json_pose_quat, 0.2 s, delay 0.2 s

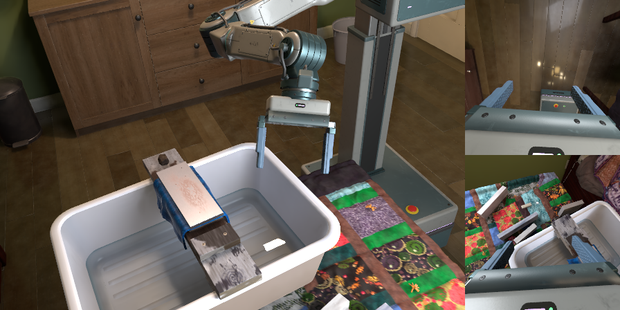R 573 -676 1057, 53 -36 -77, -36 -91 18, 110. L 724 239 887, 0 0 -100, 0 -100 0, 110. Camera 1142 -966 1595, -75 23 -62, 36 93 -8
{"right": {"position": [0.573, -0.676, 1.057], "rotation": [0.147, 0.928, -0.147, 0.309], "gripper": 0.110}, "left": {"position": [0.724, 0.239, 0.887], "rotation": [0.001, -1.000, 0.000, 0.001], "gripper": 0.110}}

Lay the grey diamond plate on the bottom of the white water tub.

{"right": {"position": [0.573, -0.675, 1.056], "rotation": [0.147, 0.928, -0.146, 0.309]}, "left": {"position": [0.725, 0.239, 0.920]}}
